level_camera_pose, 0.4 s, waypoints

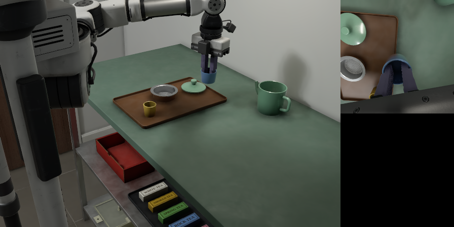R 125 494 1119, 0 100 0, 78 0 -62, 18. Base. Camera 628, 0 50 87, 100 -1 0
R531624530500600500578500438018 B500500500

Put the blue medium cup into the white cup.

R555619530499600500569501427020
